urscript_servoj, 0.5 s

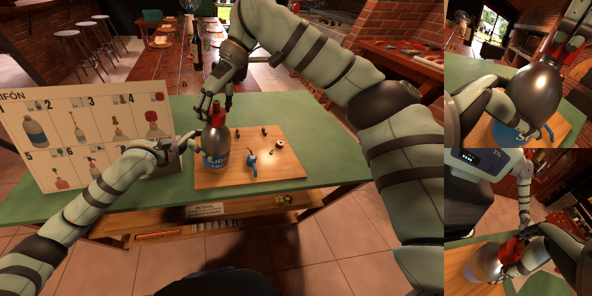R joints 102 47 -55 79 162 -112 -22, 508 -50 240, 0 0 -100, -51 86 0, 56, tips 13 5 105, 20 74 106, 5 73 105. L joints 48 34 -32 112 72 -46 82, 511 -43 120, -20 -93 -31, -98 21 0, 81, tips 13 11 103, 17 -87 104, 3 -87 106. Torso joints 158. Base. Camera 205 -13 465, 64 -12 -76, -14 -99 4
servoj([1.7804, 0.8146, -0.9639, 1.3799, 2.8216, -1.9477, -0.3917]) # right
rq_move(78) # right
set_thumb([0.013, 0.005, 0.105]) # right
set_index([0.020, 0.074, 0.106]) # right
set_middle([0.005, 0.073, 0.105]) # right
servoj([0.8308, 0.5895, -0.5645, 1.9522, 1.2563, -0.7949, 1.4321]) # left
rq_move(0) # left
set_thumb([0.013, 0.011, 0.103]) # left
set_index([0.017, -0.087, 0.104]) # left
set_middle([0.003, -0.087, 0.106]) # left
set_torso([0.158])
set_base([0.000, 0.000, 0.0000])

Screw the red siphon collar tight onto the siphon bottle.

servoj([1.7643, 0.8579, -0.9560, 1.4533, 2.7276, -1.8295, -0.3088]) # right
rq_move(160) # right
set_thumb([0.013, 0.019, 0.103]) # right
set_index([0.020, 0.066, 0.105]) # right
set_middle([0.005, 0.065, 0.104]) # right
servoj([0.8327, 0.5893, -0.5652, 1.9520, 1.2568, -0.7982, 1.4366]) # left
rq_move(33) # left
set_thumb([0.011, -0.002, 0.105]) # left
set_index([0.017, -0.068, 0.107]) # left
set_middle([0.004, -0.075, 0.107]) # left
